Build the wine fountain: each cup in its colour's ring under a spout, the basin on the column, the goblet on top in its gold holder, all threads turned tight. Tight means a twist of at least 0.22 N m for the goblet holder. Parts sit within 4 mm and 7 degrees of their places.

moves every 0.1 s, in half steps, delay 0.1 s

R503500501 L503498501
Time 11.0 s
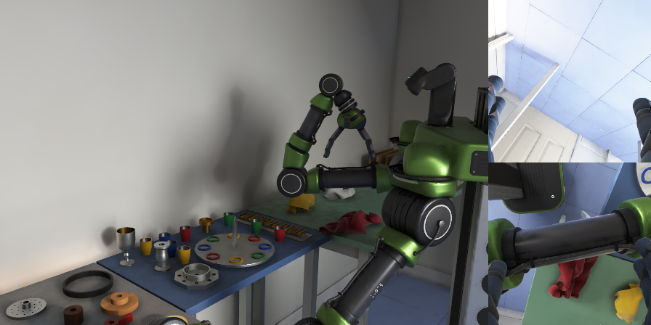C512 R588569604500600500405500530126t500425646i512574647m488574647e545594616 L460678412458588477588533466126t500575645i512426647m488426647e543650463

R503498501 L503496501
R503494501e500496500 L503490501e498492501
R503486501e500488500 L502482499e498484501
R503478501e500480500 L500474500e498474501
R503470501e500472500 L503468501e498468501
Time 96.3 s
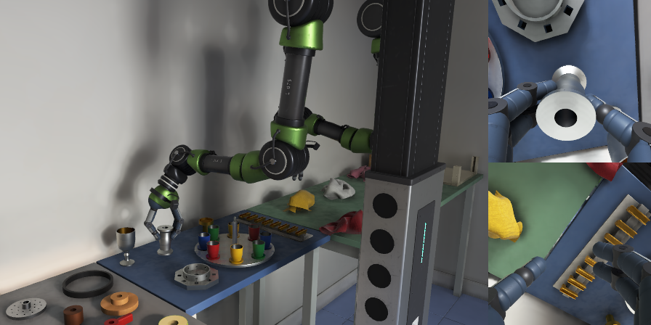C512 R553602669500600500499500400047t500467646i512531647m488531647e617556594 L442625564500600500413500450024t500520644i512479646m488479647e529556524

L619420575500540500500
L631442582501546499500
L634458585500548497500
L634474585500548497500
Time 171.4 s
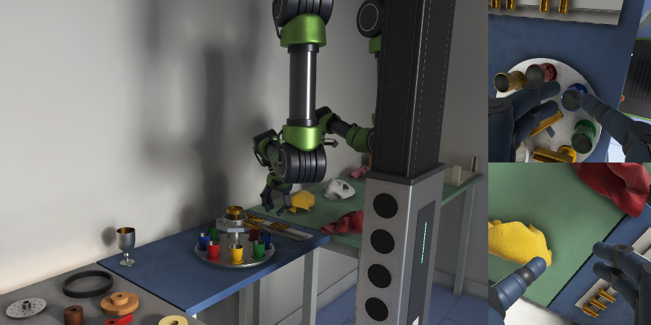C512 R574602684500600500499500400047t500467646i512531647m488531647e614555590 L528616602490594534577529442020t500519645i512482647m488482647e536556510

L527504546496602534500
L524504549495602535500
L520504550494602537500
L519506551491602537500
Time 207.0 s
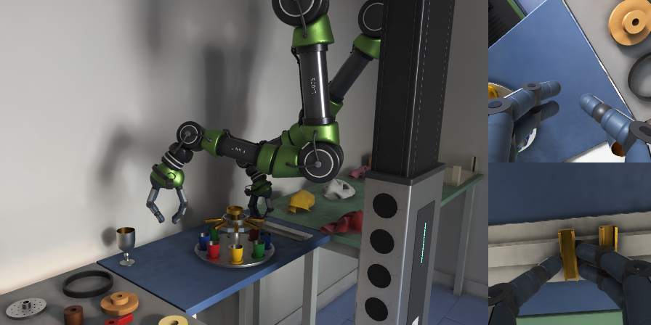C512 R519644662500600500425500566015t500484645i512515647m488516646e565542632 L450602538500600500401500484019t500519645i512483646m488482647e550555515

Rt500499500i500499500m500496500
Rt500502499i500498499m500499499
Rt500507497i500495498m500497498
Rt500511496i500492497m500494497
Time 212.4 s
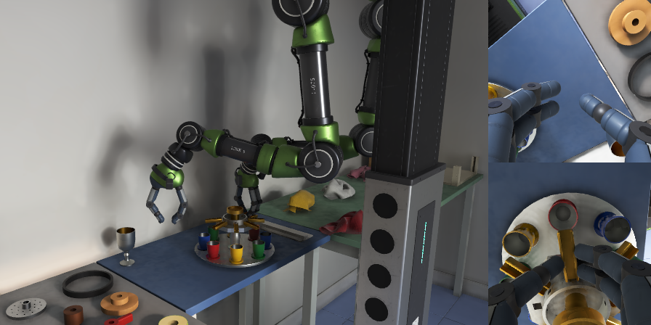C512 R505622611505600498573495432010t500486645i512513646m488514646e602557603 L450602538500600500401500484019t500519645i512483646m488482647e550555515

hold
Rt500508497i500491496
R501500499t500504499i500496499m500497499
Rt500499500i500501500m500501500
Rt500498500i500502500m500502500
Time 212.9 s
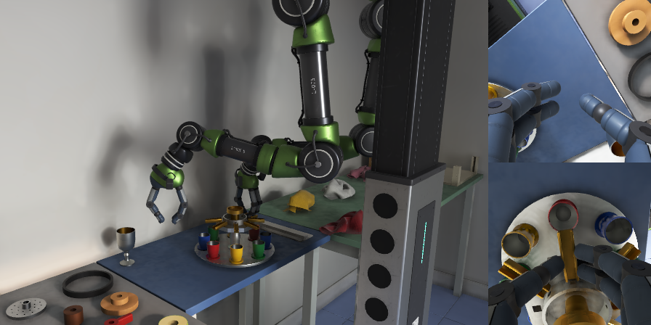C512 R505622611505600498573495432011t500486645i512513646m488514646e602557603 L450602538500600500401500484019t500519645i512483646m488482647e550555515

Rt500497500i500502500m500502500
R503500500
Rm500501500
Rm500499500
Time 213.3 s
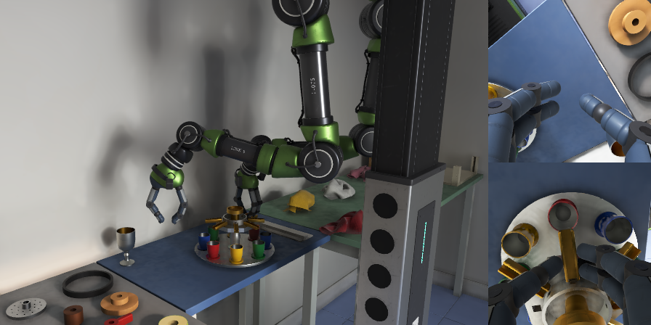C512 R505622611505600498573495432015t500485644i512516647m488516646e602557603 L450602538500600500401500484019t500519645i512483646m488482647e550555515

R503498500t500498501
R504486502
R503468506
R505456531503500500500t500499500i500502500m500501500
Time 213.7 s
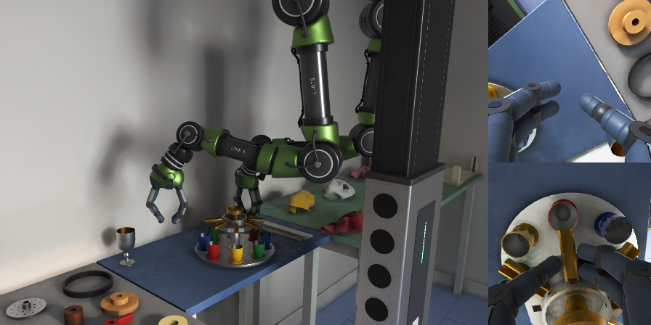C512 R505622611505600498573495432016t500483645i512516647m488516646e602557603 L450602538500600500401500484019t500519645i512483646m488482647e550555515

R508452567t500499500
R512464605506498500500m500502500
R514480633t500499500
R517498647507496499500
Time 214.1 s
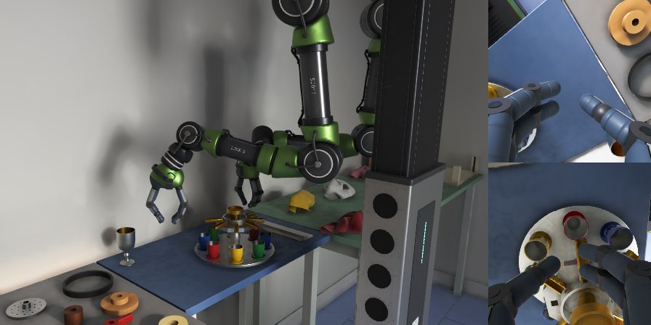C512 R506614620505600499573496432018t500482645i512517647m488517646e603557604 L450602538500600500401500484019t500519645i512483646m488482647e550555515

R516510653
R516530650508496500500
R517546645
R516570623508498500500
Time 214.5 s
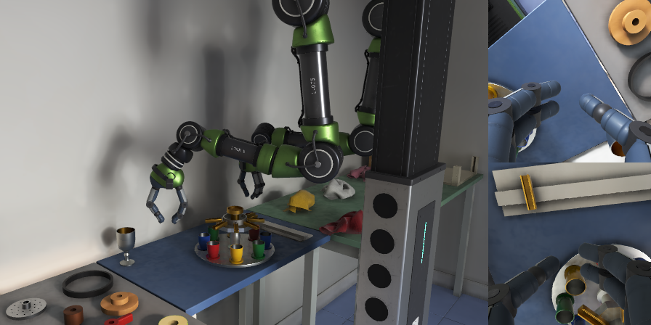C512 R508615643505600501574497433020t500481645i512518647m488518646e600556606 L450602538500600500401500484019t500519645i512483646m488482647e550555515

R512586602
R510590568506498500500
R506582541
R502564517
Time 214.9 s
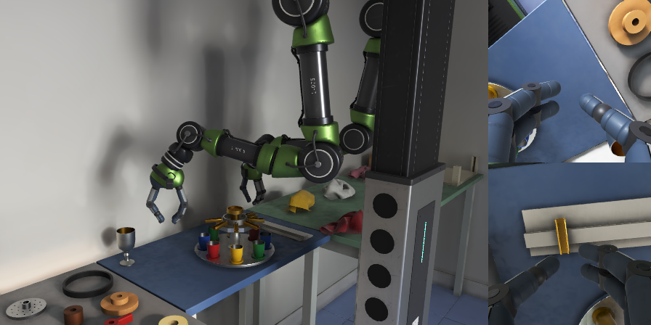C512 R511629666506600505575499434020t500481645i512518647m488518646e595556610 L450602538500600500401500484019t500519645i512483646m488482647e550555515

R503546506
R503526500
hold
hold
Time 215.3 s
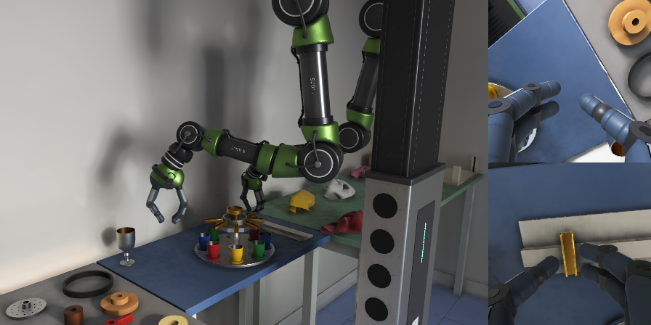C512 R511639668505600506576500434020t500481645i512518647m488518646e592555612 L450602538500600500401500484019t500519645i512483646m488482647e550555515

hold
R497510497500498500500
R496522496500494500500
R496528496
